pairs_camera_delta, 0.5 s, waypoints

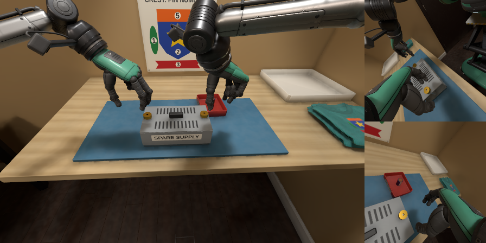R 106 -56 434, 0 76 66, 80 -40 45, 54, tips 15 12 124, 24 81 125, 6 81 125, -10 41 63, -21 40 56. L -143 -50 421, 0 75 66, -99 -8 9, 55, tips 15 -12 124, 24 -82 126, 6 -82 126, -10 -40 66, -21 -39 59. Base. Head -3 33. Camera 392, 1 -76 -65

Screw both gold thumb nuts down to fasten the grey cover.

R: position x=+40 y=-10 z=-40 rotation rx=-0.4 ry=-12.8 rz=-11.2 grip=+2 thumb thumb_x=+0 thumb_y=+0 thumb_z=+0 index index_x=+0 index_y=+1 index_z=+0 middle middle_x=+0 middle_y=+1 middle_z=+0 ring ring_x=+0 ring_y=+0 ring_z=+3 little little_x=+1 little_y=-1 little_z=+3 | L: position x=-37 y=-7 z=-42 rotation rx=-0.3 ry=-12.8 rz=-11.5 grip=+1 thumb thumb_x=+0 thumb_y=+0 thumb_z=+0 index index_x=+0 index_y=+1 index_z=+0 middle middle_x=+0 middle_y=+1 middle_z=+0 ring ring_x=+0 ring_y=-1 ring_z=-1 little little_x=+0 little_y=+0 little_z=-1 | base forward=+0 left=+0 turn_left=+0.0
